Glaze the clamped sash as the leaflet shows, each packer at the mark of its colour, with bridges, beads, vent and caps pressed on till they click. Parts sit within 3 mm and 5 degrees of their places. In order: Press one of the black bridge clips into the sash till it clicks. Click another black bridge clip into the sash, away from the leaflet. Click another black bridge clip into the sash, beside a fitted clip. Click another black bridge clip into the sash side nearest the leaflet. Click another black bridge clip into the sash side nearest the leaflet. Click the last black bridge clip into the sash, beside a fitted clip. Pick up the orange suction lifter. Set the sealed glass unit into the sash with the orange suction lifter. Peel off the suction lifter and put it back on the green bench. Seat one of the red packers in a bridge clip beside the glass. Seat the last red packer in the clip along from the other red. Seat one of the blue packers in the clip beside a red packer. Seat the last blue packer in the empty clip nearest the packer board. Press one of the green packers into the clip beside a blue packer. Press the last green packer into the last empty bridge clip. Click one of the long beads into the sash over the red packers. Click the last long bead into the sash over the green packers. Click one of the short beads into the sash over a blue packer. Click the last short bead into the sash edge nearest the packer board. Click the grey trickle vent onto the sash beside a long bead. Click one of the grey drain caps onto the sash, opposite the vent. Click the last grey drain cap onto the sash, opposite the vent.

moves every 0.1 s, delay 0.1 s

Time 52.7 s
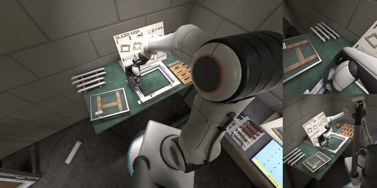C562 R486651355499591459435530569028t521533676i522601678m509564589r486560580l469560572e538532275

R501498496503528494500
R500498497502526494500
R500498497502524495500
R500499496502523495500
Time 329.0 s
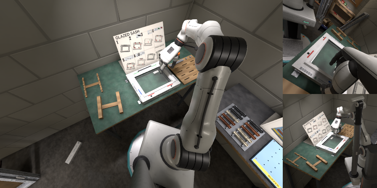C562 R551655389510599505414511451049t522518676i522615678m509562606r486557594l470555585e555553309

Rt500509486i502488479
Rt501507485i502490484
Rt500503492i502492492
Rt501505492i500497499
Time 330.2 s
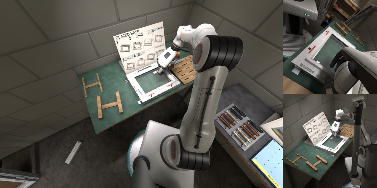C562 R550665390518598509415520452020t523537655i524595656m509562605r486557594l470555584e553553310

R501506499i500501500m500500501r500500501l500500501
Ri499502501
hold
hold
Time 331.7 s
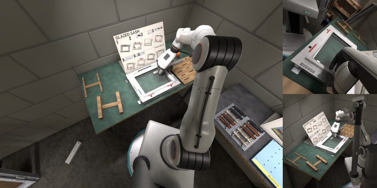C562 R550667390518598510415521452008t524543653i526583656m509562603r486557592l470555583e553553310

Rt500503500i500495500m500500495r500500496l501501496
Rt500504500m500500495r500500496l500501496
Rt501504500i501496500r500500496
R501500499t501505499i501494498m500500496r500501496l500501497
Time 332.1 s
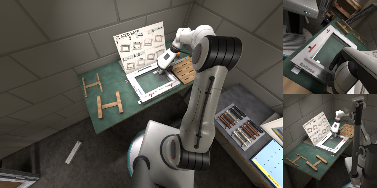C562 R550667390518598510415521452005t524545654i526581657m509561597r486557587l470557578e553553310

Rt501506499i501493497m500500496r499501496l500501497
Rm500500496r499501496l501501497
Rm500501496l500501497
Rr500502497
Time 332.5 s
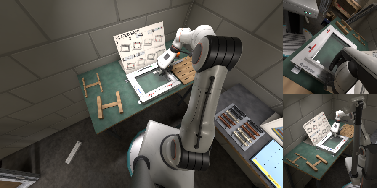C562 R550667390518598510415521452004t524546654i526581657m509562592r486558582l470558574e553553310

hold
R501500499m500502498l500501499
Ri502492496r499502499
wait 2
R501497499
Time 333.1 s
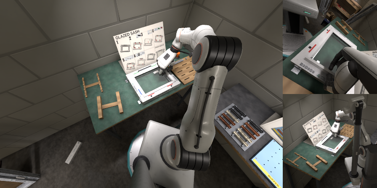C562 R550667390518598510415521452006t524546654i526581657m509564589r485561580l469559573e553553310

R501494499
R501491499
R500489499
R500485499
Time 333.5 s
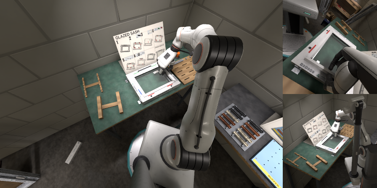C562 R550664390518598510415521452006t525545654i526581657m509564589r485561580l469559573e553552309

R499483498t500504499i501493496r500501499
R494488495498500503500
R488495492496500506500
R486499491495500508500
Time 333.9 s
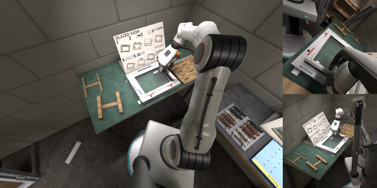C562 R548659388515599508414517451006t525545654i526581657m509564589r485561579l469559572e553551308

R485499490495500509500
R486499490495500508500
R485498490495500508500
R485498490495500508500
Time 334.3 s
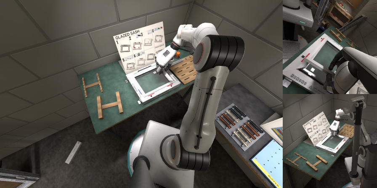C562 R541659384503600501413503451006t525545654i526581657m509564589r485561579l469559572e553553309

R486499490495500508500
R486499491496501509500
R486499491496501509500
R485499490495501508500
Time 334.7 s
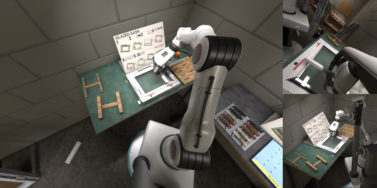C562 R533659380490599495413489452006t525545654i526581657m509564589r485561579l469559572e554554311

R486500492495501506500
R491502495
R497506497
R500507498
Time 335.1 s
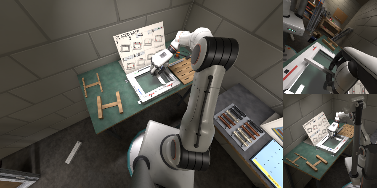C562 R528659377483598490414481453006t525545654i526581657m509564589r485561579l469559572e553556312

R501506499
R501503499
hold
hold
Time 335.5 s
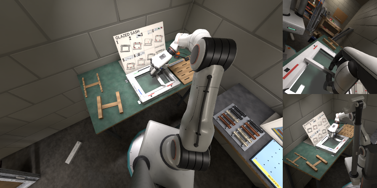C562 R528662377483598490414480453006t525545654i526581657m509564589r485561579l469559572e554556313

hold
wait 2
R500501499
R501503499
R501503499
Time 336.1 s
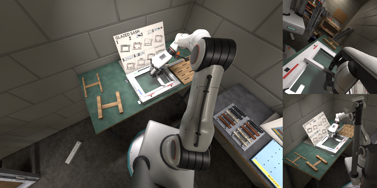C562 R528663377483598490414480453006t525545654i526581657m509564589r485561579l469559572e554557313

R501503499
R500503499
R500503499
R501499499
